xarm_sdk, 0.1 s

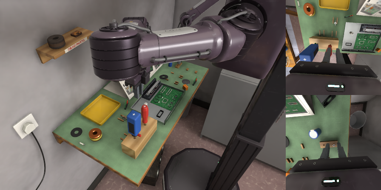R 402 -384 29, 0 0 -100, -1 -100 0, 25. L 361 218 233, -1 0 -100, -3 -100 0, 17. Base. Camera 33 731 804, 37 -62 -69, -86 -51 -1
right.set_servo_cartesian([402.4, -383.5, 29.3, 179.8, 0.0, -0.5])
right.set_gripper_position(192)
left.set_servo_cartesian([360.7, 217.6, 233.2, 180.0, 0.3, -1.8])
left.set_gripper_position(131)
base.move(0.0, 0.0, 0.0)

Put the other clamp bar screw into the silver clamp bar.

right.set_servo_cartesian([402.2, -383.7, 25.4, 179.8, 0.0, -0.5])
left.set_servo_cartesian([360.5, 217.7, 233.2, 179.9, 0.3, -1.8])
base.move(-0.1, -0.1, 0.0)
